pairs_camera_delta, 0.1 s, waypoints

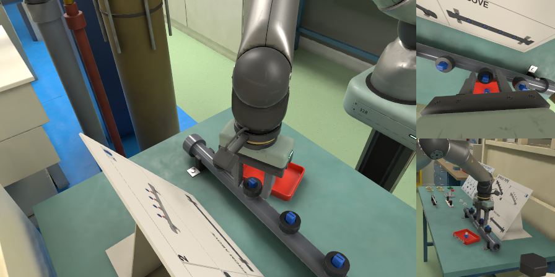R 80 84 548, 5 73 68, -86 -32 40, 45. Camera 515, -4 -73 -68

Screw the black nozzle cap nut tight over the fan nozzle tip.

position x=+0 y=+0 z=+0 rotation rx=+0.4 ry=+0.1 rz=+0.5 grip=-45
